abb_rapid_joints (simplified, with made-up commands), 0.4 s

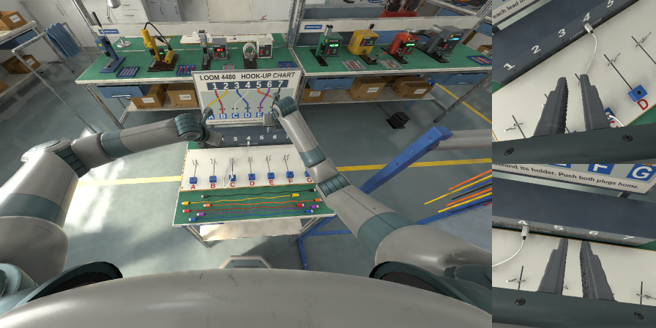R joints 41 10 -30 87 16 -90 26, 774 -133 994, 50 3 -87, 7 -100 0, 19. L joints 63 41 -80 113 43 -67 53, 655 120 1021, 50 -26 -83, -40 -92 5, 19. Torso joints 879. Base. Head 0 54. Camera 130 1 1594, 58 0 -82, 0 -100 0
T_ROB_R: MoveAbsJ [41.0,10.4,-30.4,86.8,16.1,-90.1,25.8], v10, fine, tool0;
T_ROB_R: g_MoveTo 18.8;
T_ROB_L: MoveAbsJ [63.1,40.6,-79.6,113.5,43.3,-66.9,53.2], v10, fine, tool0;
T_ROB_L: g_MoveTo 18.9;
Set_torso [879.4];
Set_base [0.0,0.0,0.0];
Set_head [0.0,54.4];

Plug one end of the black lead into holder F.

T_ROB_R: MoveAbsJ [42.4,18.2,-24.7,94.6,23.5,-97.3,22.0], v300, fine, tool0;
T_ROB_L: MoveAbsJ [61.3,32.5,-83.5,113.1,40.8,-61.1,46.6], v300, fine, tool0;
Set_base [-0.1,0.0,0.0];
Set_head [-0.1,54.4];
